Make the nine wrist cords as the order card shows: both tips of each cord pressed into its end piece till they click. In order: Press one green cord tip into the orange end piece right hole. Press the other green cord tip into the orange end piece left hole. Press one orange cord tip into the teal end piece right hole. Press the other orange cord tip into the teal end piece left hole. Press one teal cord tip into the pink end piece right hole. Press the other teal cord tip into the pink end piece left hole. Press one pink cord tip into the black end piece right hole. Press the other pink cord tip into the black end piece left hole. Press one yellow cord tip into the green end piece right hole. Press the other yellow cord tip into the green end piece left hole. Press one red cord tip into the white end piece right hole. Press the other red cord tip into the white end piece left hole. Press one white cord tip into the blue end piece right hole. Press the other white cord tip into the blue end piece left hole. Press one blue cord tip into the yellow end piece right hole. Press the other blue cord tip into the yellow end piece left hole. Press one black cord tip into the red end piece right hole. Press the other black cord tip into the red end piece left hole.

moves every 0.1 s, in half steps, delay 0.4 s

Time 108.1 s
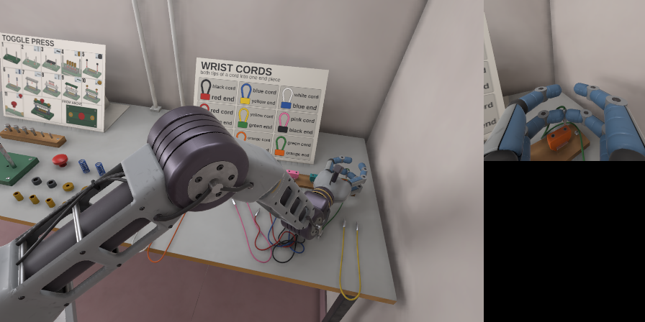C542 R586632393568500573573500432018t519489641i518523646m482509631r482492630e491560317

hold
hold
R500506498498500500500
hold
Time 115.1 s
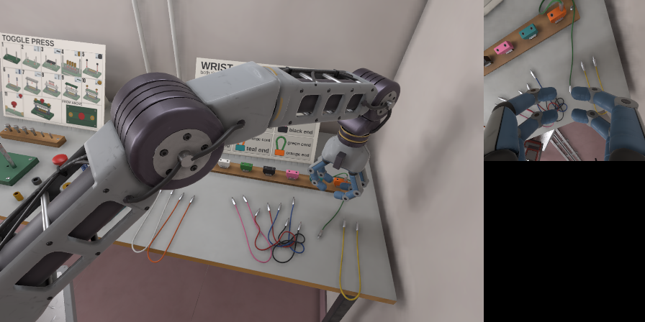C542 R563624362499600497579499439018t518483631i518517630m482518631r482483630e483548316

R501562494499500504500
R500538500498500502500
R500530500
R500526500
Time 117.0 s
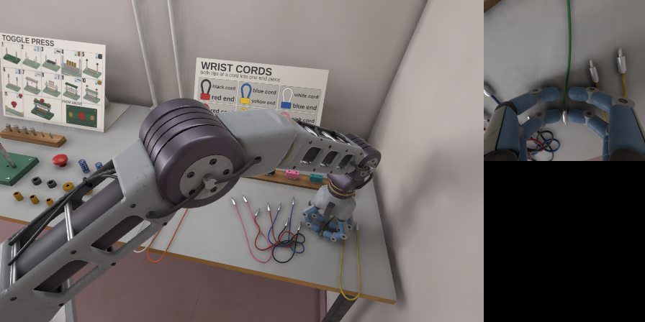C542 R564655356497600496580500440011t518486630i518513629m482512630r482487630e489556316

Rt500503501i500496501r500499500
Rt500503501i500496501
Rt500503501i500496501
Rt500504501i500496501
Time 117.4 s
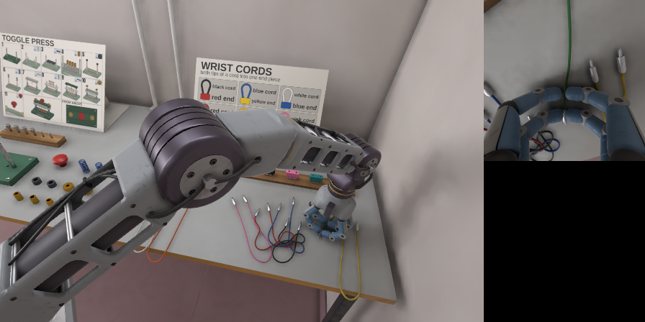C542 R564654356497600496580500440003t518489630i518509630m482509631r482490631e489556316

Rt500500499i500499500m500498499r500503499
Rt500502498i500495497m500494497r500506497
Rt500503497i500493496m500492496r500508496
Ri500495497m500494497r500506497
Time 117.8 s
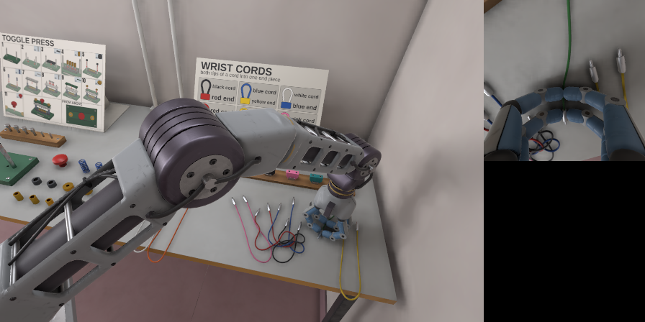C542 R564654356497600496580500440000t518492630i518506630m482511631r482489631e489556316

R500502500t500503499
R500498500t500504499i500494498m500494497r500507497
R500492500
R498488500t500504498i500494497
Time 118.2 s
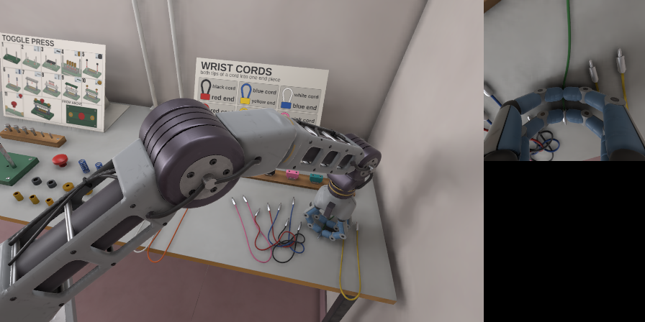C542 R564654356497600496580500440000t518492630i518506630m482509630r482491630e489556316

R500490500
R500496500i500493496
hold
hold
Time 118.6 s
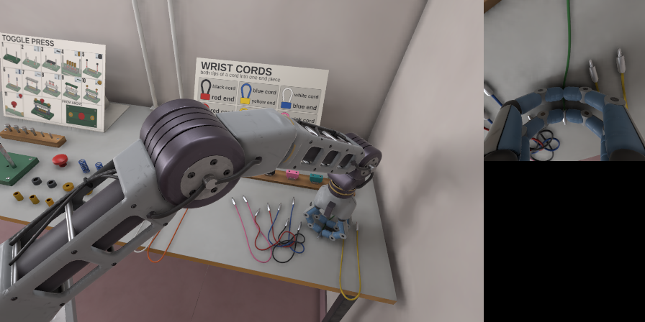C542 R564654356497600496580500440000t518492630i518506631m482509630r482491631e489556316

R500490500t500508495i500488492m500487493r500513492
R500482500i500487491m500486492
R500474500t500509494i500486491r500514491
R500472500m500485491r500515491
R500468500t500510493i500485490m500484490r500516490
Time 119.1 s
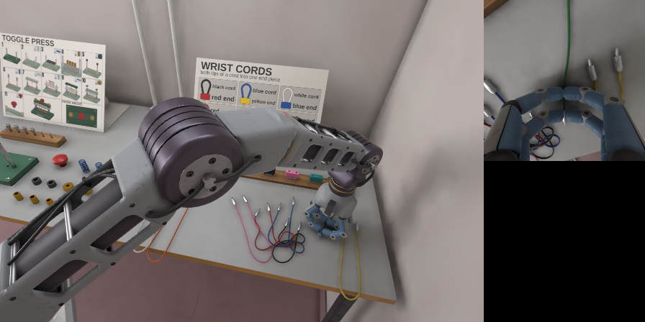C542 R564653356497600496580500440000t518492631i518506631m482510630r482491631e489556316

R500468500i500484489r500517489
R500466500t500511493m500483489
R500464500t500512492i500483488m500482488r500518488
R500464500i500482487m500481488r500519487
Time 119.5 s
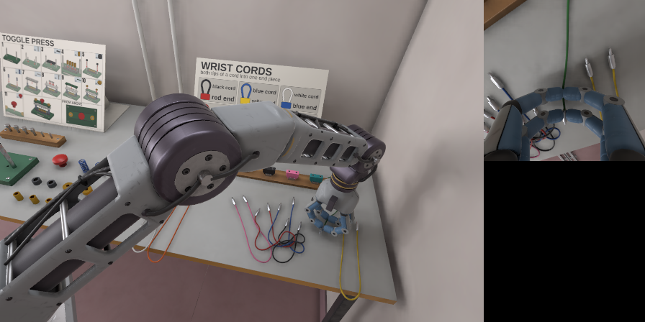C542 R563648356497600496580500440000t518492630i518505630m482509630r482491631e488554315

R500466500t500512491m500481487r500520486
R500468500t500513491i500481486m500480487
R500468500t500513490i500480485m500479485r500521485
R500470500t500514490r500522484
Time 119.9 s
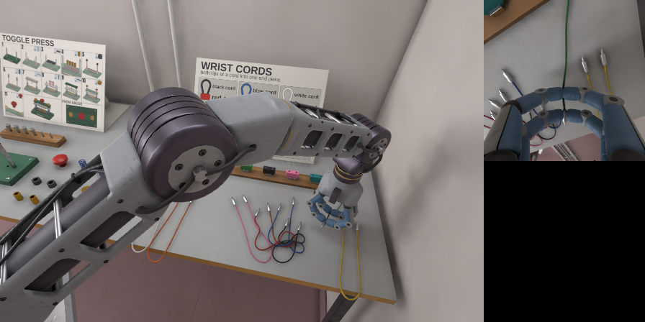C542 R564641356497600496580500440000t518493631i518505630m482509630r482491631e487551315

R500472500i500479484m500478485
R500476500t500515489i500478483m500477484r500523483
R502480500i500477482m500477483r500524482
R502486500t500516488m500476482
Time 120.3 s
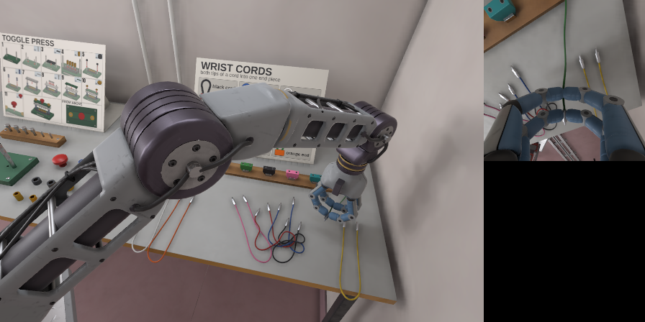C542 R563635356497600496580500440000t518493630i518505630m482509630r482491631e486549314

R500488500i500476481r500525481
Rt500516487i500476480m500475481r500526480
Rt500517487i500475479m500474480r500527479
Rt500517486m500473479
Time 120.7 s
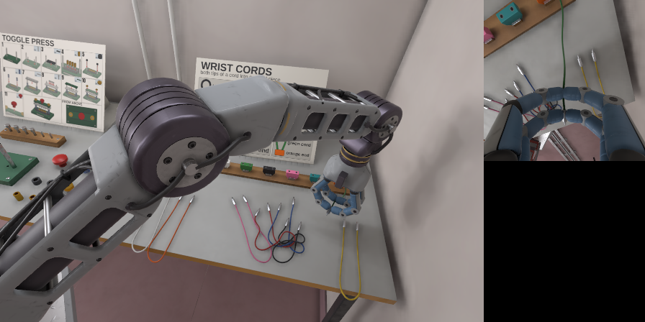C542 R564629356497600496580500440000t518493630i518505630m482509631r482491631e485548313

Rt500518486i500474478r500528478
Rt500518485i500473477m500472477r500528476
Rt500510506i500502506r500528477
Rt500497509i500508506
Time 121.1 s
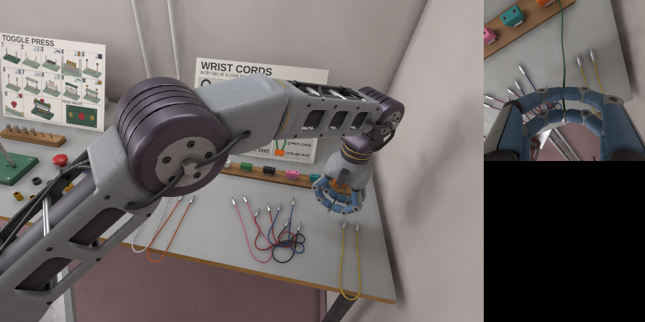C542 R564628356497600496580500440000t518493630i518505630m482509631r482491631e485548313

Rt500496508i500508507
Rt500492505i500508506
hold
Rt500498501i500506504
Ri500507504
hold
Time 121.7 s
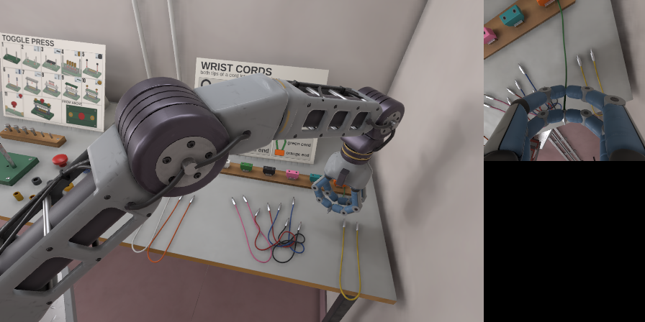C542 R564628356497600496580500440001t518493639i518511637m482509631r482491631e485548313

hold
hold
hold
hold
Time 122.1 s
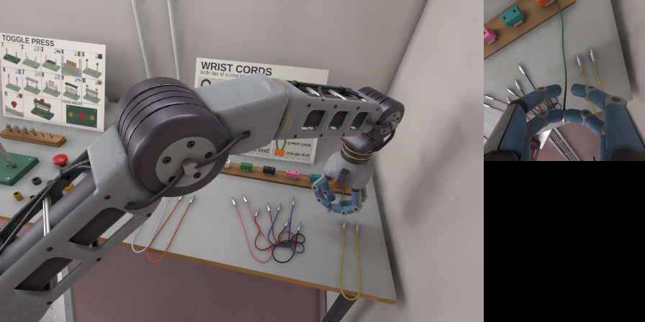C542 R564628356497600496580500440014t518489641i518519643m482509631r482491631e485548313

R500484500503502493500
R500466500507504483500
R501432508514504465500
R509412519522506452500
R520402535529504442500
R533414549533504442500
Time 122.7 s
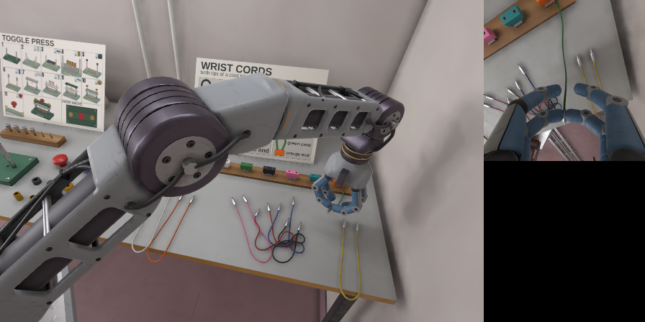C542 R564627356498600496579499439017t518489641i518522645m482509631r482491631e484547313

R539424560535502443500
R544428566538500447500
R546432569540498449500
R549436571542498450500
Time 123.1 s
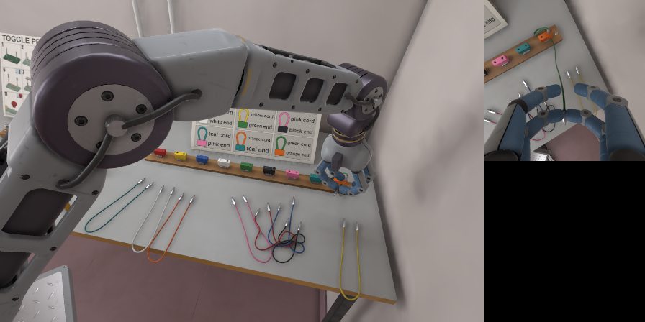C542 R567611360528596510575485435017t518489641i518522645m482509631r482491631e470530307

R547442575546492448500
R548448581549488445500
R543460588547486453500
R537478595543486464500
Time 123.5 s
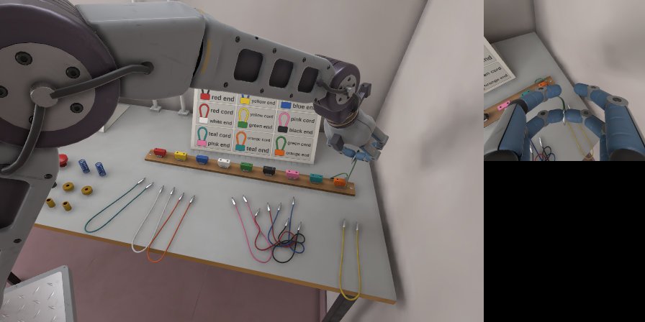C542 R576596374560574531567475430017t518489641i518522645m482509631r482491631e462524305

R526514591540484473500
R517556576539484477500
R504592548537482481500
R495612521536482486500
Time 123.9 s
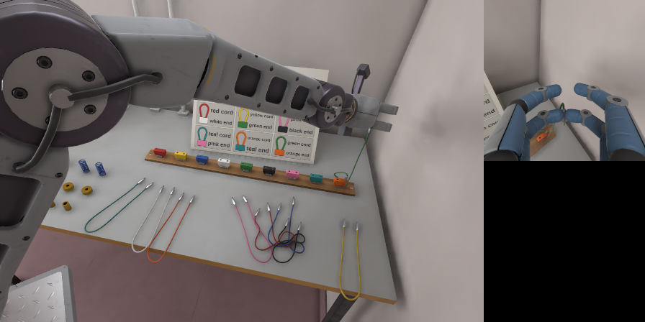C542 R585583390576536553563476426017t518489641i518522645m482508630r482491631e464526308

R490620500533484490500
R488620490528486495500
R484614476516492501500
R480606465507496507500
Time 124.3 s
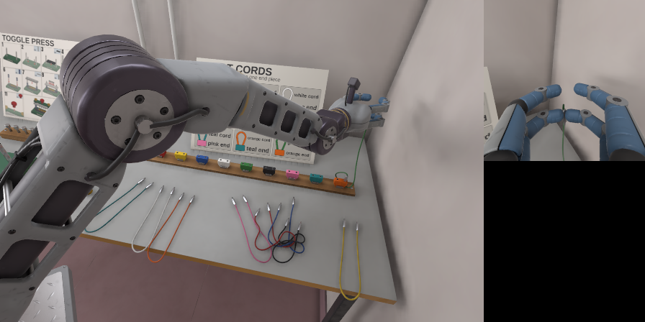C542 R589590406573508568568485428017t518489641i518522645m482508630r482491631e475539316

R475582460500500510500
R479562461496502513500
R485538470493502509500
R493524481495500507500
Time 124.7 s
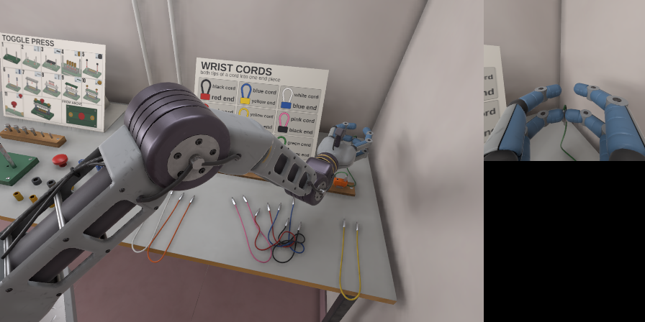C542 R586613404567493574574496433017t518489641i518522645m482508630r482491631e485554320

R496510490
hold
hold
hold
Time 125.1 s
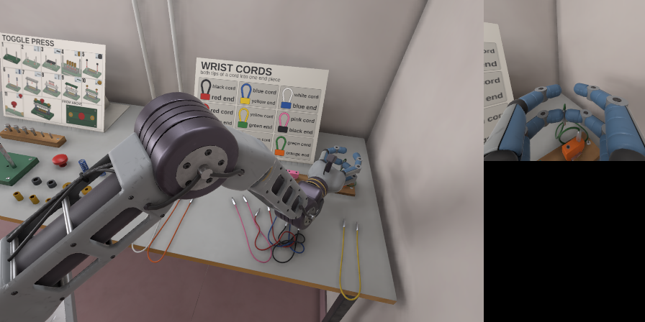C542 R582627397568498574574500432017t518489641i518522645m482508631r482491631e487555319

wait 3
R499512496500502500500
R499524494
R499528494
R500522498500500498500
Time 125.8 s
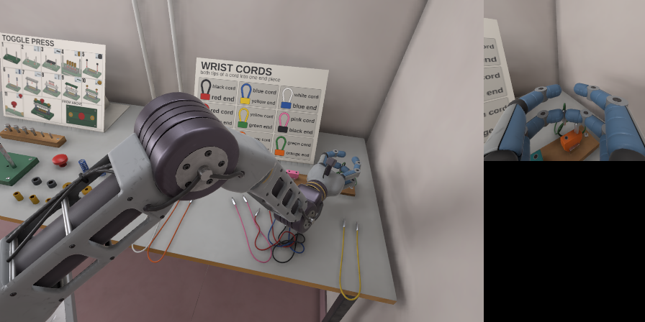C542 R581628396567500574574500433017t518489641i518522645m482509631r482491631e487555318

R500518500
R498518500
R500514500
R500516500
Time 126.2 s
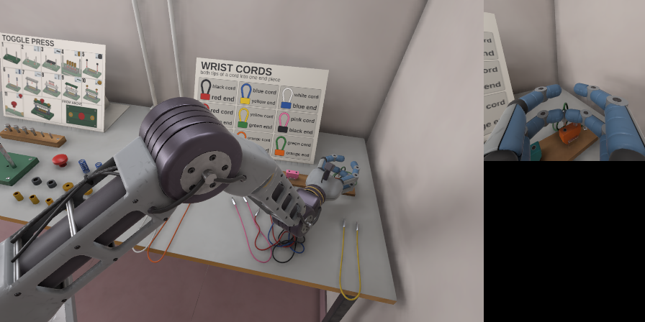C542 R581632395568500573573500432017t518489641i518522645m482509631r482491631e488557319

hold
hold
hold
R500516500
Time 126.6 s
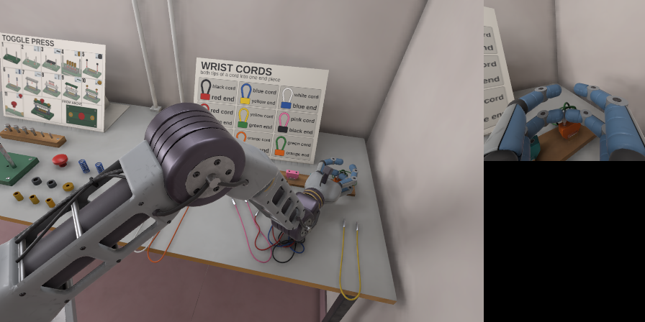C542 R581635395568500573573499432017t518489641i518522645m482508630r482491631e490559319

R500524500
R500528500
R498530500
hold
hold
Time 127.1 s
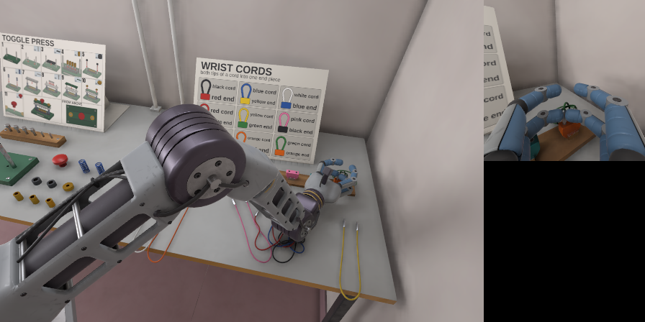C542 R581635395568499573573499432017t518489641i518522645m482508630r482491631e490560319

R500510500i500501501m500484490r500516490
R500502500i500499500m500499500r500501500
R498500500t500499500i500500501m500500501r500500501
Ri500501501m500501500r500499500
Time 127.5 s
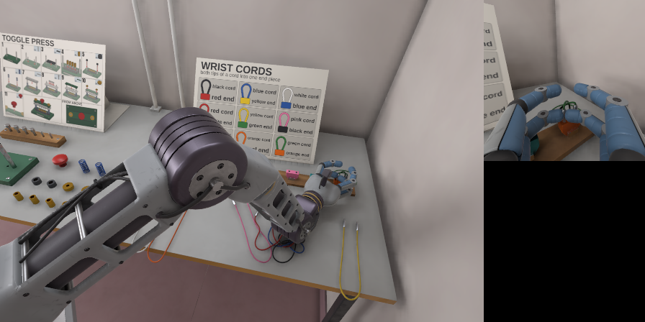C542 R581637395568499573573499432017t518489641i518522645m482508630r482491631e491562320

Rt500498500
Rt500498499i500503500m500501499r500498499
R500498498t500495498i500508501m500506499r500494499
R495498495t500496494i500517501m500510499r500491499
